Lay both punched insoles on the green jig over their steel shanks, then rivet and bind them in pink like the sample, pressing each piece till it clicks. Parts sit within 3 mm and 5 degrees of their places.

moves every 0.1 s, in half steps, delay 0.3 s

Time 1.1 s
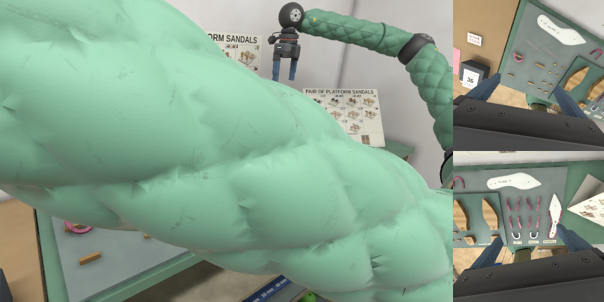C522 R553524505500600500566500575110e677491513 L419526394500600500567500575110e464490277

R503498499 L503498499
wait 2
Re488498504 Le494498515
R503498499
Re489494506 Le493494512
Re489492506 Le493492512
Re489488506 Le493488512
R503500499e489490506 Le491490511
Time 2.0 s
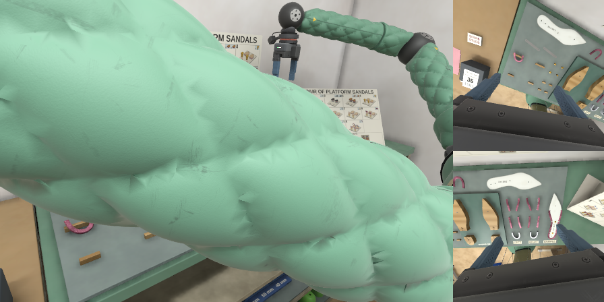C522 R553525505500600500567500575110e678490513 L419526394500600500567500575110e464489276

Re489486506 L503498499e491486511
Re490486509 Le491486511
Re490484509 Le491484511
Re488482508 Le491482511
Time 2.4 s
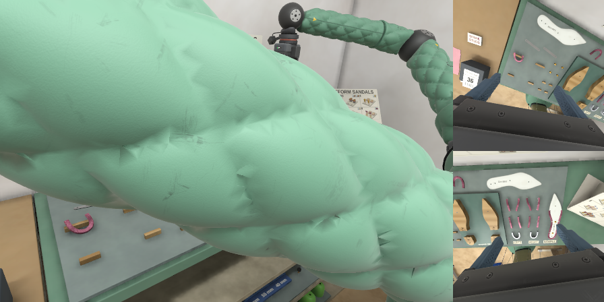C522 R553525505500600500567500575110e678487514 L419526394500600500567500575110e463486275

Re488480508 Le491480511
Re490478509 Le489480511
Re490478509 Le489478511
Re489478511 Le489478511
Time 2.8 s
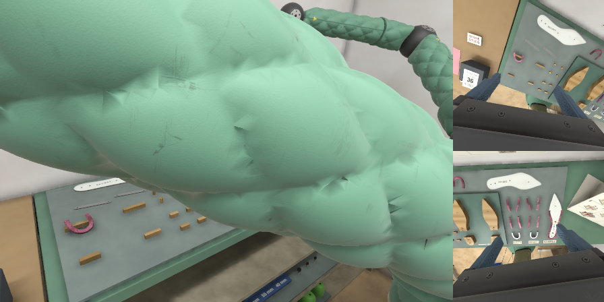C522 R553525505500600500566500575110e678483515 L420526394500600500567500575110e462482275

Re487476510 Le488476512
Re487476510 Le488476512
Re487474510 Le488474512
Re487472510 Le488472512
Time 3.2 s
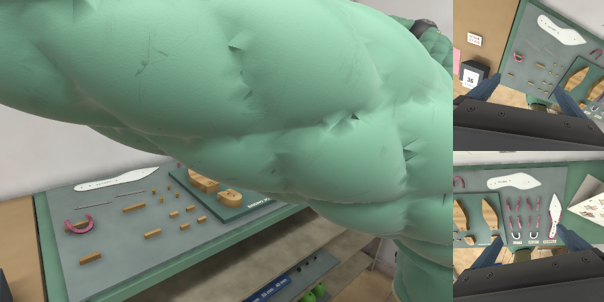C522 R553525505500600500566500575110e679477516 L419526394500600500567500575110e461476274

Re487472510 Le489472515
Re485476509 Le489474515
Re485476509 Le489476515
Re485474509 Le489476515
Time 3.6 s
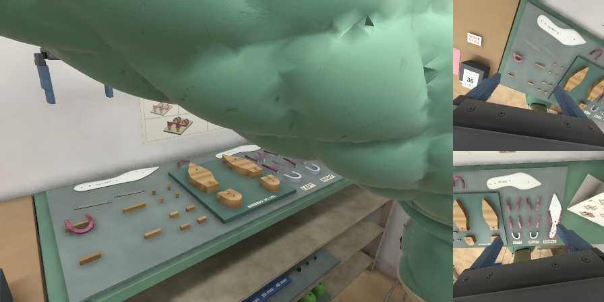C522 R553525505500600500567500575110e679471518 L419526394500600500567500575110e459470273

Re485476509 Le489476515
Re485476509 Le489476515
Re484474508 Le489474517
Re484474508 Le489474517
